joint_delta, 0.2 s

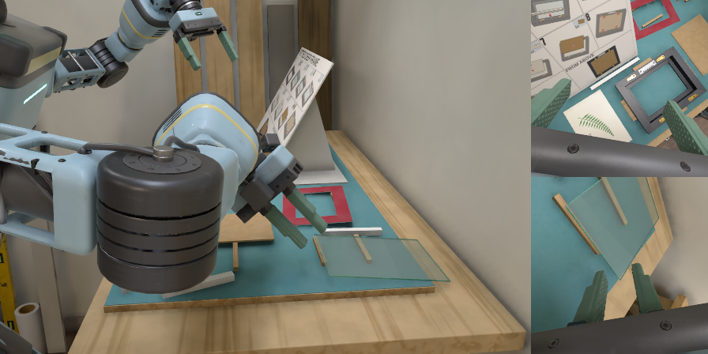R joints 107 40 -89 121 -141 104 16, 539 -218 77, 61 -35 -71, 61 -36 71, 30. L joints 101 64 -38 109 -80 95 -10, 490 307 274, 36 -43 -83, -82 -57 -6, 110. Torso joints 417. Base. Camera 333 -789 384, 23 91 -34, 97 -25 -2

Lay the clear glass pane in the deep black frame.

R505501491495501492502500 L502500500500500501501500 T499 B500500500
